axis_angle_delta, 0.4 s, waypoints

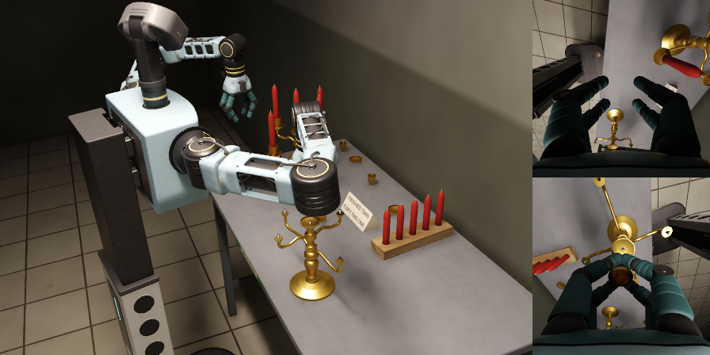R 351 -222 1073, 0 0 -100, -94 35 -1, 0, tips 20 -5 130, 19 6 130, -19 7 130, -19 -8 130. L 381 217 1140, 0 0 -100, 100 2 0, 32, tips 18 24 131, 19 -24 131, -19 -24 131, -19 24 131. Base. Camera -322 -1250 1828, 41 77 -50, 86 -50 -7

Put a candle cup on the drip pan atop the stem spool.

right position: -0.4 0.1 -1.1; rotation: 0.03 0.06 1.00 5.1; thumb: -0.1 1.0 -0.5; index: 0.0 -1.6 -0.8; middle: 0.0 -1.6 -0.8; ring: 0.0 1.6 -0.8
left position: 0.0 0.0 0.0; gripper: 3.3; thumb: 0.0 0.1 0.0; index: 0.0 0.0 0.0; middle: 0.0 -0.1 0.0; ring: 0.0 0.0 0.0
base: 0.0 0.0 0.0
